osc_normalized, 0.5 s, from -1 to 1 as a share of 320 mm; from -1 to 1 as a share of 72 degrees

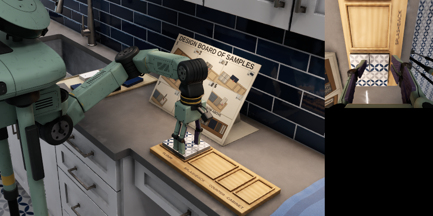R 530 -336 977, 1 0 -100, -100 0 -1, 64. Base. Camera -259 -1144 1681, 57 68 -46, 77 -63 3

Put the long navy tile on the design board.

[0.091, 0.304, 0.102, -0.003, -0.003, 0.102, -0.06, 0.000, 0.000, 0.000]
